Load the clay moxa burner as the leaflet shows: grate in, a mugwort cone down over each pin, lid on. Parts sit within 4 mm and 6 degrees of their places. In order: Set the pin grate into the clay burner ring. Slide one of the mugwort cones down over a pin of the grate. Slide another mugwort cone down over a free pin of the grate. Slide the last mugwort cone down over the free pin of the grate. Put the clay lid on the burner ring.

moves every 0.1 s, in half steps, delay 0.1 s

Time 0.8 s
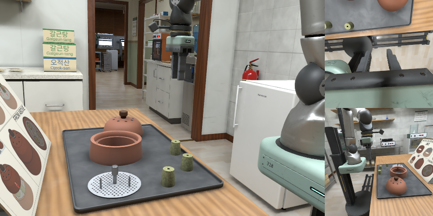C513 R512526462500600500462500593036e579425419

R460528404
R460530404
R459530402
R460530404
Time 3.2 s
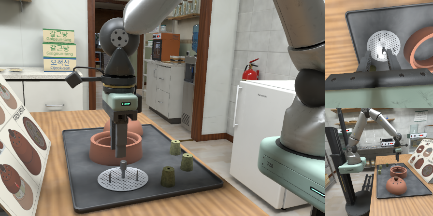C513 R480557385499600500461500592036e547439396

R509508522
R505502509499502498500
hold
R500500500500500500500
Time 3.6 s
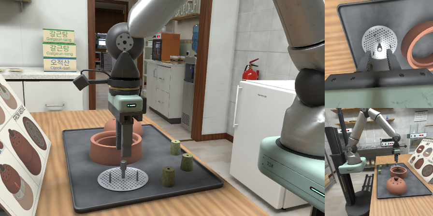C513 R482559389500600500461500592036e548438398

hold
R500500500
R500510500
R501524502
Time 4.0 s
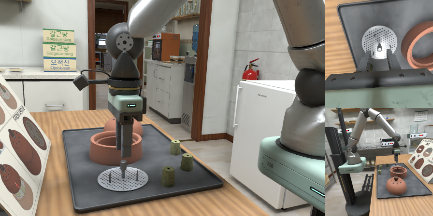C513 R482559389500600500461500592036e548438398

R501534504
R501536502
R500528500
R500518500
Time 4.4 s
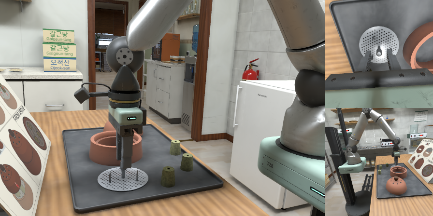C513 R482566389500600500461500592036e544441398

R500510500
hold
hold
R500500500500500500464
